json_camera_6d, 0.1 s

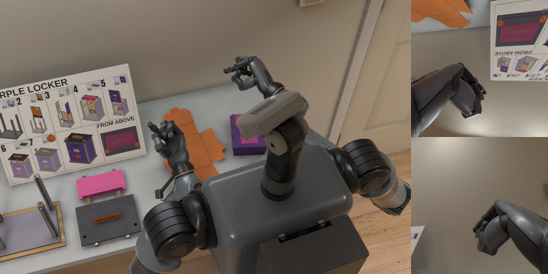R 68 -190 1670, -85 -5 52, 2 -100 -7, 0, tips 24 43 81, 23 47 124, 6 44 75, -13 40 67. L -146 -32 1629, -57 -72 -40, -15 57 -81, 0, tips 24 -43 81, 23 -47 124, 6 -44 75, -13 -41 67. Camera 1526, 0 -56 -83
{"right": {"position": [0.068, -0.190, 1.670], "rotation": [-0.526, 0.055, -0.849, 0.016, -0.997, -0.074], "gripper": 0.000, "thumb": [0.024, 0.043, 0.081], "index": [0.023, 0.047, 0.124], "middle": [0.006, 0.044, 0.075], "ring": [-0.013, 0.040, 0.067]}, "left": {"position": [-0.146, -0.032, 1.629], "rotation": [-0.805, 0.402, 0.437, -0.153, 0.571, -0.807], "gripper": 0.000, "thumb": [0.024, -0.043, 0.081], "index": [0.023, -0.047, 0.124], "middle": [0.006, -0.044, 0.075], "ring": [-0.013, -0.041, 0.067]}}

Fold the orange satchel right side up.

{"right": {"position": [0.054, -0.177, 1.685], "rotation": [-0.594, 0.101, -0.798, -0.035, -0.994, -0.100], "gripper": 0.000, "thumb": [0.024, 0.044, 0.080], "index": [0.023, 0.048, 0.124], "middle": [0.006, 0.044, 0.075], "ring": [-0.013, 0.040, 0.066]}, "left": {"position": [-0.135, -0.020, 1.641], "rotation": [-0.662, 0.416, 0.624, -0.326, 0.590, -0.739], "gripper": 0.000, "thumb": [0.025, -0.043, 0.080], "index": [0.024, -0.048, 0.124], "middle": [0.006, -0.044, 0.075], "ring": [-0.013, -0.041, 0.067]}}
